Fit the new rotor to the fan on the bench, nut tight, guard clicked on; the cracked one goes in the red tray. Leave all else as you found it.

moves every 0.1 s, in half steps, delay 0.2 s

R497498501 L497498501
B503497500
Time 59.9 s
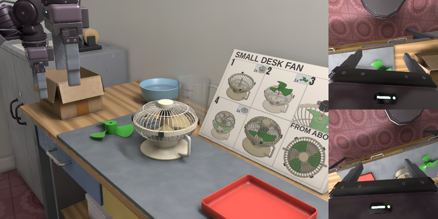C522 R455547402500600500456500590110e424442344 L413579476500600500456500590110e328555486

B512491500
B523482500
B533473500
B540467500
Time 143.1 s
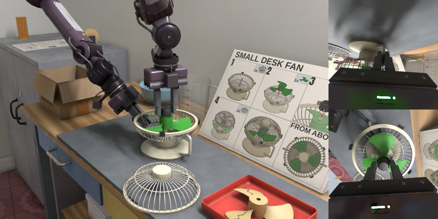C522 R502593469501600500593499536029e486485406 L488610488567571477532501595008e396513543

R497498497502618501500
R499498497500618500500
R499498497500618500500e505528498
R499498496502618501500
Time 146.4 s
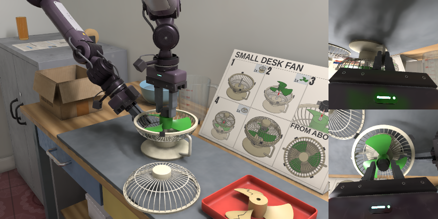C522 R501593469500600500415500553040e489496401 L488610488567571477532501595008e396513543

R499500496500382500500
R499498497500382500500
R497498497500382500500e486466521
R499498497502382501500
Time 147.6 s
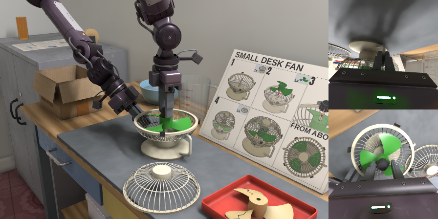C522 R501593469500600500554500416040e485483407 L488610488567571477532501595008e396513543

R499498497502382501500e499502504
R499498497500382500500e499504504
R499498496500382500500e498504506
R499500497500388500460e502510501
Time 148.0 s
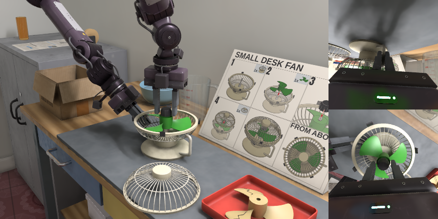C522 R502593469500600500599500489040e485483407 L488610488567571477532501595008e396513543

R499498497500430500500
R497500497500482500500e506520496
R499498497502544501500
R499498496500594500500
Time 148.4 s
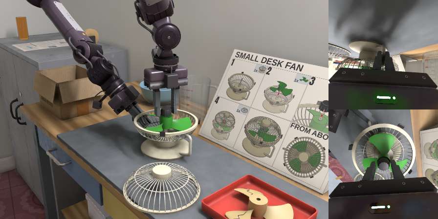C522 R501593469500600500592500540032e486485406 L488610488567571477532501595008e396513543

R498498495500616500500
R498498495500620500500
R498500495500620500500e503532497
R498500495500618500500
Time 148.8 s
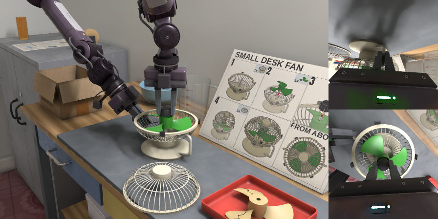C522 R502593470500600500593499463028e488492403 L488610488567571477532501595008e396513543

R498500495499618502500
R498500495499618502500e499520502
R498498495500618500500e500500506
R498498495500618500500e500496506
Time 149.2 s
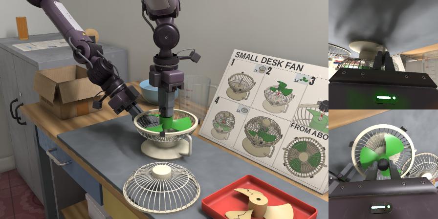C522 R502593470500600500529500404028e489497401 L488610488567571477532501595008e396513543

R498500495500618500500e500504506
R498500495500618500500e499508504
R498500495500618500500e499506504
R498500495499618502500e498506506
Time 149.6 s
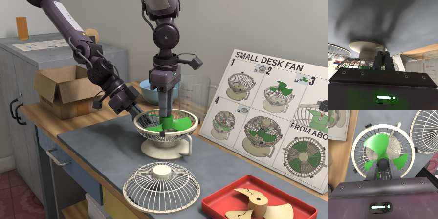C522 R501593469500600500443500418028e489497401 L488610488567571477532501595008e396513543

R498500495499620502500e499500508
R498500495500618500500e499504504
R498498495500618500500e501506504
R498500495499618502500e497502508
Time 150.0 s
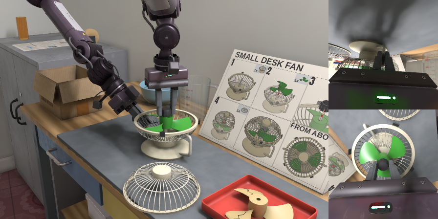C522 R502593470500600500400500493028e489497401 L488610488567571477532501595008e396513543

R498500495499618502500e497500508
R498500495500618500500e500506506
R498498495500618500500
R498500495499610502511e499526504
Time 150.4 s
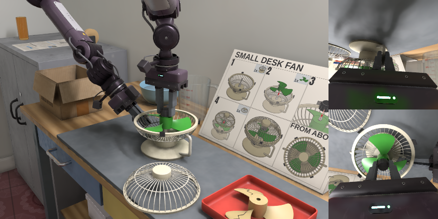C522 R502593470500600500433500574028e489498401 L488610488567571477532501595008e396513543

R498500495499570502500
R498498495500526500500
hold
hold
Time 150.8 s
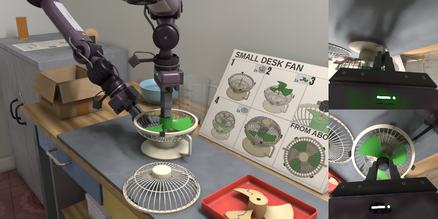C522 R501593469500600500480500598039e489501400 L488610488567571477532501595008e396513543

hold
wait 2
R499498497500450500500
R499500497500400500500e495476513
R499500497500382500500
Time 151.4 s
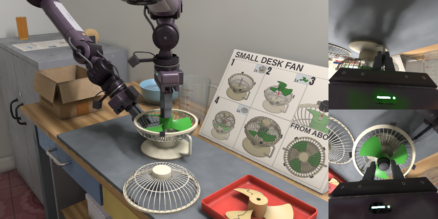C522 R501593469500600500476500597039e489500400 L488610488567571477532501595008e396513543

R499498497500382500500
R497498497500382500500e495470513
R497498497502382501500
R499498497500382500500
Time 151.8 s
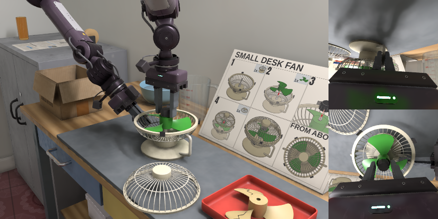C522 R501594469500600500405500533039e488494402 L488610488567571477532501595008e396513543

R499498496500382500500e490472518
R499498497500382500500
R499498497500382500500e483466524
R499498496500382500500e488478517
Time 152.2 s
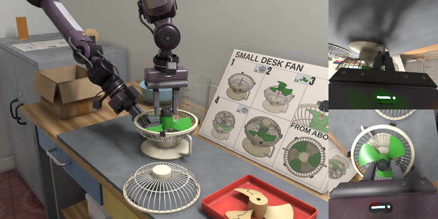C522 R502593469500600500410500456039e487487405 L488610488567571477532501595008e396513543

R499498496502382501500e495494507
R499500496502382501500e499502504
R499498497501382498500e499504504
R499498497501382498500e498504506
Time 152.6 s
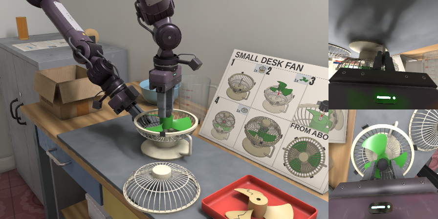C522 R502593469499600500490500401039e485483407 L488610488567571477532501595008e396513543

R499498497500382500500e498504506
R499498497500382500500e499504504
R497500497502382501500e499502504
R499498497502382501500e499502504
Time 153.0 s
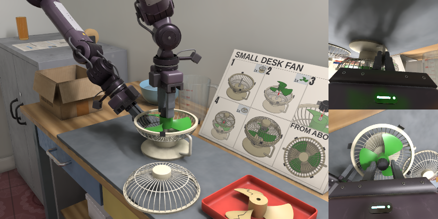C522 R502593469500600499571499430039e485483407 L488610488567571477532501595008e396513543

R499498496500382500500e498504506
R499498497500382500500e498506506
R499498497500390500460e498504506
R499498497500430500500
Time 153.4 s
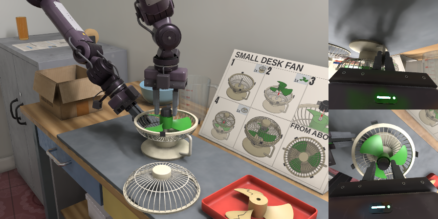C522 R501593469500600500599500512039e485483407 L488610488567571477532501595008e396513543

R499498497500482500500e503512499
R499500497500546500500
R499500496500594500500
R499498496500614500500
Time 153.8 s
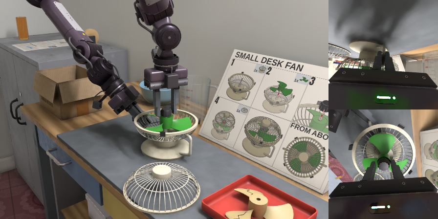C522 R501593470500600500593500535039e486485406 L488610488567571477532501595008e396513543

R498498495500618500500
R498498495500618500500
R498500495500618500500
R499500496500618500500e505528498
